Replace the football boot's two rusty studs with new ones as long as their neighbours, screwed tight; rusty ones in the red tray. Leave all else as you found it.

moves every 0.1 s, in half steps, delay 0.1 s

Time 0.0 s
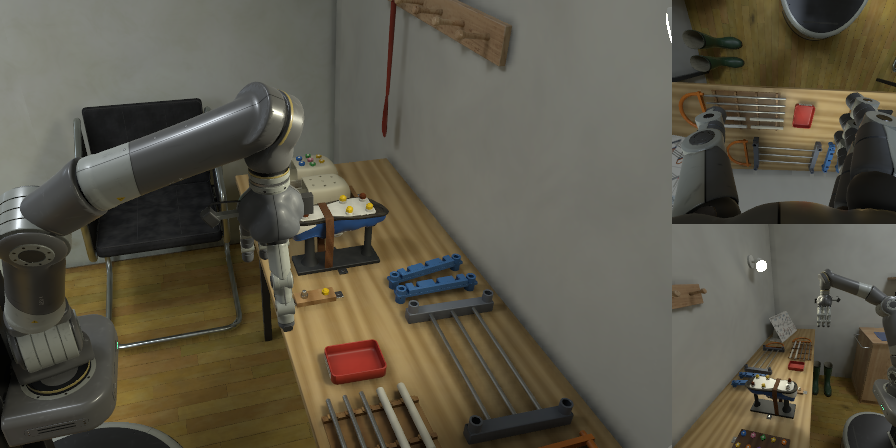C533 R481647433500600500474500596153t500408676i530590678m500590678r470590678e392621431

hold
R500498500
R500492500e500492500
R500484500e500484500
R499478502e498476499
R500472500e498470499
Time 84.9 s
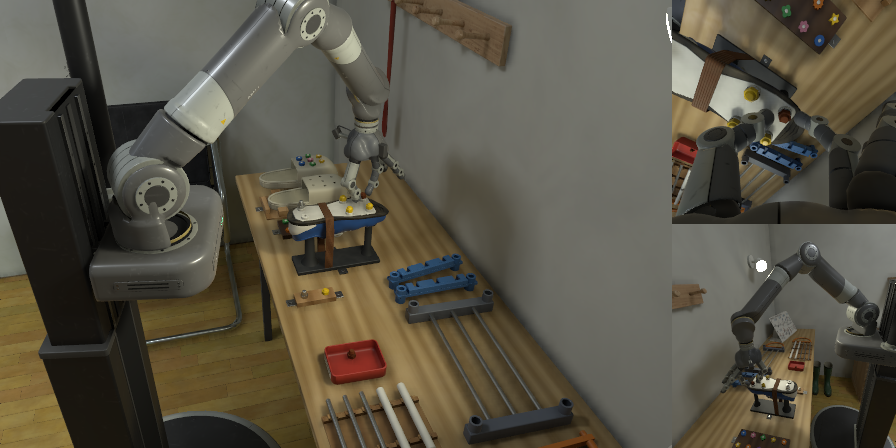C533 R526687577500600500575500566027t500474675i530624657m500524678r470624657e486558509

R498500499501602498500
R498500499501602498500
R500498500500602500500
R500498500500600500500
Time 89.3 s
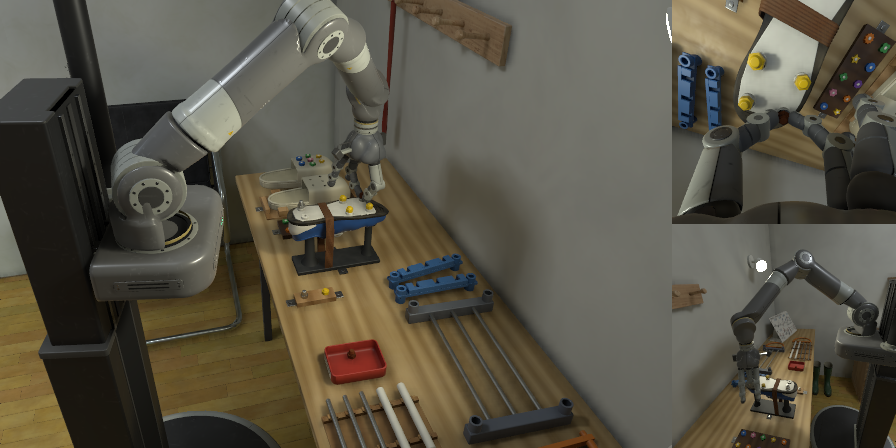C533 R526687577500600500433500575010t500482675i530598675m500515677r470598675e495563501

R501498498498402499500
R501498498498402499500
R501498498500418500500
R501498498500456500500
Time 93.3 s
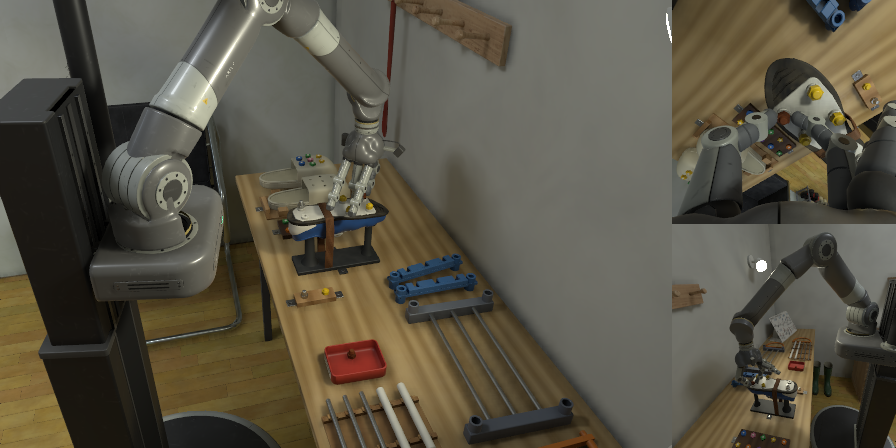C533 R526687577500600500452500412017t500479676i530625657m500519678r470625657e467556527

Rt500499500m500496500
Rt500502500m500499500
Rt500512495i500497503m500483493r500496503
R498500499500486500500t500523490i500493506m500469484r500493506
R498500499500446500500t500529486i500493506m500461477r500493506
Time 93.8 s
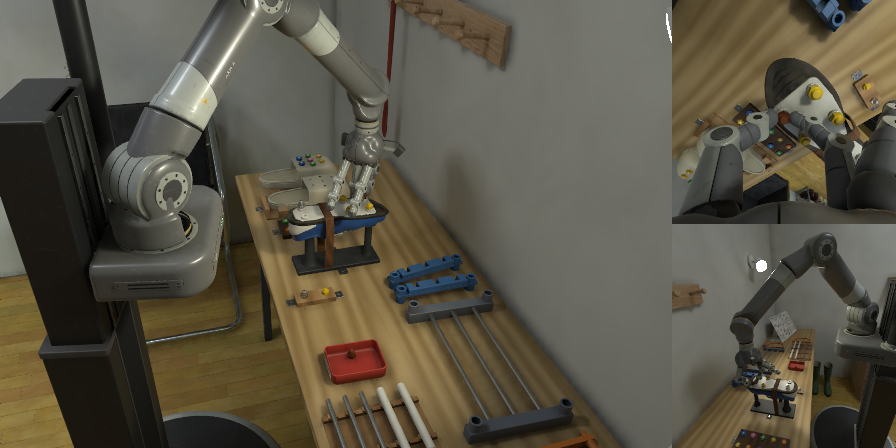C533 R526687577500600500456500410011t500481676i530622659m500515677r470621660e468556527

R498498499500410500500t500527486i500492506r500492506
R498498499500398500500t500528486i500492506m500462478r500492506
R498498499500396500500i500492506r500492506
R499498497500396500500i500492505r500492505
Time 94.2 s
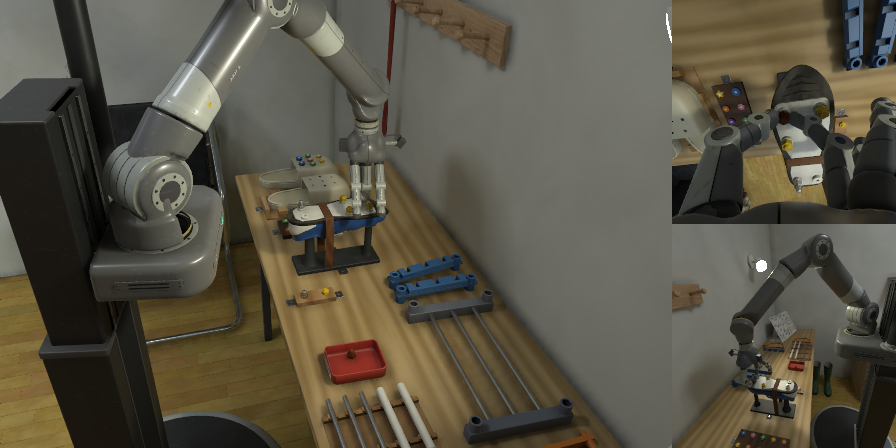C533 R526687577500600500517500402010t500482675i530614666m500515677r470613666e471556523

R499498497500394500500i500492505r500492505
R499498497499394502500i500492505r500492505
R499498497499396502500t500527487i500492505r500492505e532504469
R499498497502396501500i500493504r500492504
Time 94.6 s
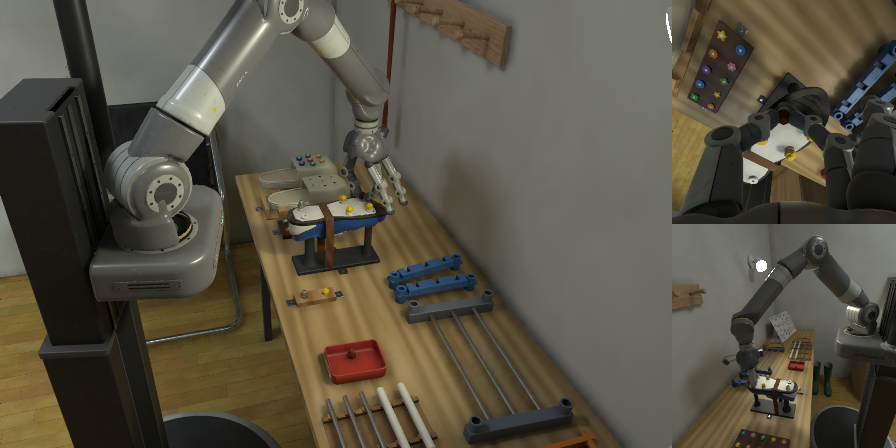C533 R526687577500600499583499445010t500482675i530605672m500515677r470604672e477556518

R499498497502396501500
R499498497500396500500
R499498497499396502500i500498500r500497501
R499498497499396502500
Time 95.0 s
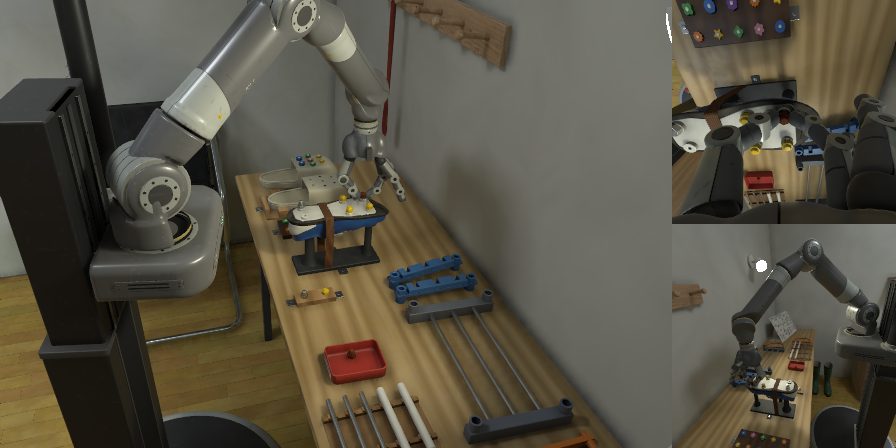C533 R526687577501600500598499522010t500483675i530599675m500516677r470597675e482557512

R499498497500396500500i500498501
R499498497500396500500i500497501
R501498498499398502500
R501498498499398502500
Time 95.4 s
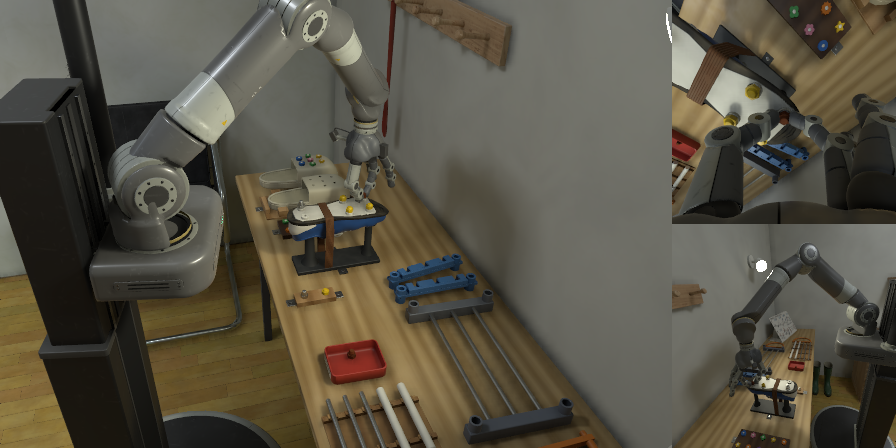C533 R526687577500600500551500586010t500483675i530596676m500516677r470595676e487559507

R501498498500396500500
R501498498500396500500
R501498498500396500500e525516477
R501498498500396500500
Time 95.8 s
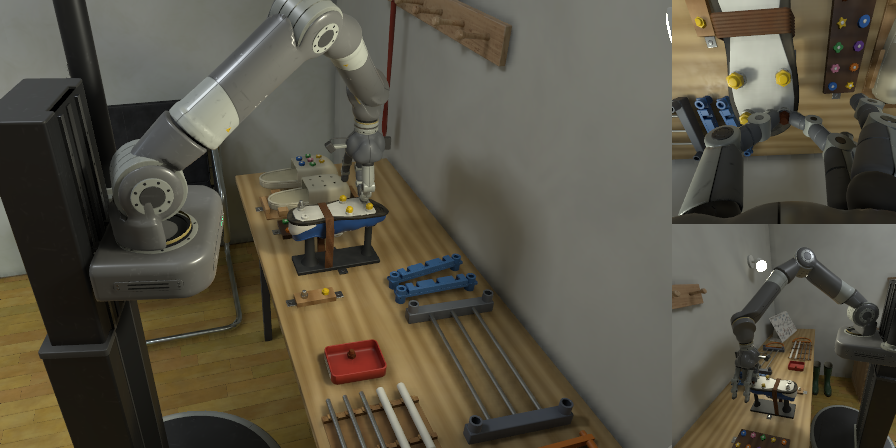C533 R526687577500600500474500596010t500483675i530594676m500516677r470595676e492561503

R501498498500398500500
R500498500500400500500
R500498500498402499500
R498498499500402500500
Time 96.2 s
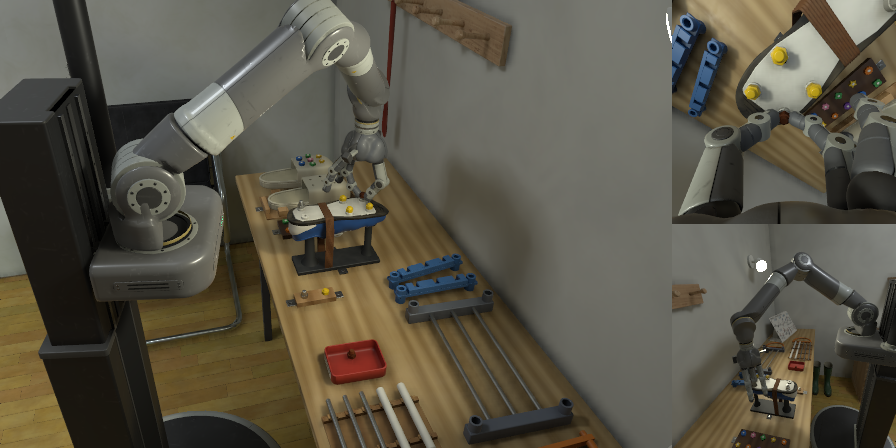C533 R526687577500600500413499549010t500483675i530594676m500516677r470595676e497565498

R498498499500408500500
R498498499500444500500
R498498499500482500500t500520491m500470485
R498498499500500500500t500507497m500489496
